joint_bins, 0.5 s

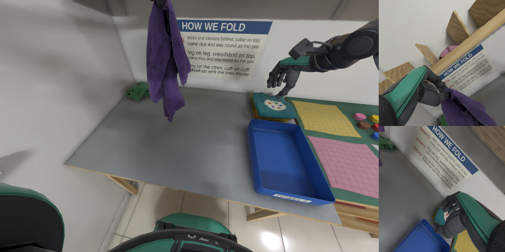R joints 58 52 -32 114 55 -85 28, 542 -217 278, 10 1 -100, 97 22 10, 40, tips 15 19 124, 21 74 125, 4 74 125, -13 75 122, -28 76 109. L joints -7 136 41 115 80 -41 67, 543 143 503, 51 -9 -86, -85 13 -52, 0, tips 16 -34 125, 22 -48 125, 8 -48 126, -13 -47 122, -28 -49 109. Torso joints 257. Base. Head 9 43. Camera 129 12 527, 64 11 -76, 15 -99 -2

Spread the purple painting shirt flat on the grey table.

128 128 128 128 128 128 128 107 128 128 128 128 128 128 128 128 128 128 128 128 128 128 128 116 128 146 123 126 118 128 0 128 128 128 128 128 128 128 128 128 128 128 128 128 128 128 128 128 128 128 128 128
